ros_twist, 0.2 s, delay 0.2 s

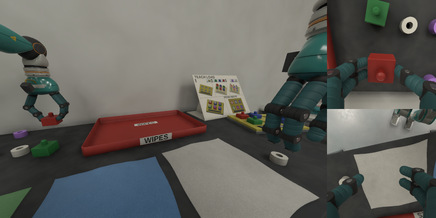R 382 -202 146, 0 2 -100, -32 95 2, 60, tips 0 -39 145, 12 38 146, -12 38 146. L 560 476 97, 1 0 -100, -42 91 -1, 38, tips 0 28 145, 12 -28 146, -12 -28 147. Base. Head 5 15. Camera 201 8 234, 96 8 -26, 9 -100 0

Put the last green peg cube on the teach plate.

right_twist: {linear: {x: 0.000, y: 0.000, z: 0.000}, angular: {x: 0.00, y: 0.00, z: 0.00}}
right_gripper: {position: 0.060}
right_thumb: {thumb_x: 0.000, thumb_y: 0.000, thumb_z: 0.000}
right_index: {index_x: 0.000, index_y: 0.000, index_z: 0.000}
right_middle: {middle_x: 0.000, middle_y: 0.000, middle_z: 0.000}
left_twist: {linear: {x: -0.109, y: -0.164, z: 0.018}, angular: {x: 0.01, y: 0.00, z: -0.38}}
left_gripper: {position: 0.023}
left_thumb: {thumb_x: 0.000, thumb_y: 0.000, thumb_z: 0.000}
left_index: {index_x: 0.000, index_y: 0.000, index_z: 0.000}
left_middle: {middle_x: 0.000, middle_y: 0.000, middle_z: 0.000}
cmd_vel: {linear: {x: 0.000, y: 0.000}, angular: {z: 0.00}}
head: {pan: 0.00, tilt: 0.00}
